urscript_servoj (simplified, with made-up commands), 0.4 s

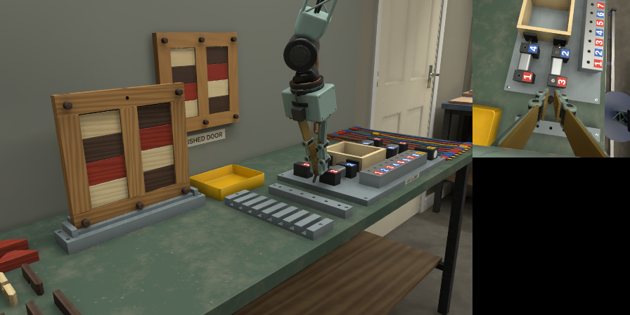R joints 2 40 115 -35 29 -61, 729 -117 65, 2 -28 -96, -100 -1 -2, 14. Torso joints 135. Base. Camera 87 803 412, 71 -65 -28, -68 -73 -3
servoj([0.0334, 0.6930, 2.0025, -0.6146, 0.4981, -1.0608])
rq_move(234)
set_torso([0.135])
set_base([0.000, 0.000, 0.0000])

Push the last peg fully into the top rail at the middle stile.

servoj([-0.0794, 0.6026, 2.0254, -0.6867, 0.5255, -0.7012])
rq_move(243)
set_base([0.000, 0.000, 0.0004])
